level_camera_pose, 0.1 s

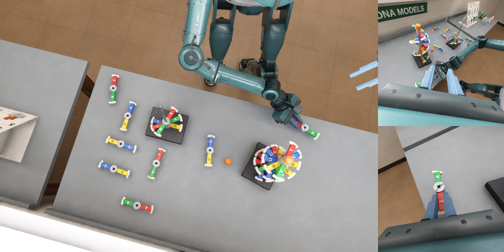R 434 1058 231, 65 61 -44, -56 0 -83, 15. L 492 753 290, -77 57 -29, -35 0 94, 30. Base. Camera 1110, 1 98 20, 100 -1 0
R609764308565561456444500417015 L623688323423557471465500594030 B500500500

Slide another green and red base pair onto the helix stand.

R601756308565561456444500417000 L623688323424558471465500594030
